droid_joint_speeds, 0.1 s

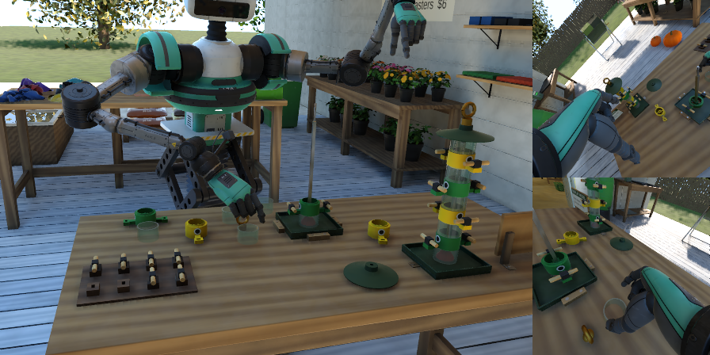R joints 61 61 -75 105 68 -34 40, 517 -146 79, -9 42 -90, 98 22 1, 49, tips 15 3 125, 15 90 126, 6 43 74, -10 40 66, -21 39 60. L joints 90 41 -25 79 68 -109 -6, 557 301 480, 0 -1 -100, -88 48 0, 72, tips 15 12 123, 15 -106 124, 6 -43 74, -10 -40 66, -21 -39 60. Torso joints 239. Base. Camera 1486 -736 546, -79 52 -31, 54 84 3

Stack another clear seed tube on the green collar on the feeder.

[-0.15, -0.03, -0.04, -0.09, -0.08, 0.17, -0.04, 0.49, 0.000, 0.000, 0.000, 0.000, 0.000, 0.000, 0.000, 0.000, 0.000, 0.000, 0.000, 0.000, 0.000, 0.000, 0.000, 0.00, 0.00, 0.00, 0.00, 0.00, 0.00, 0.00, 0.26, 0.000, 0.000, 0.000, 0.000, 0.000, 0.000, 0.000, 0.000, 0.000, 0.000, 0.000, 0.000, 0.000, 0.000, 0.000, 0.000, 0.000, 0.000, 0.00]
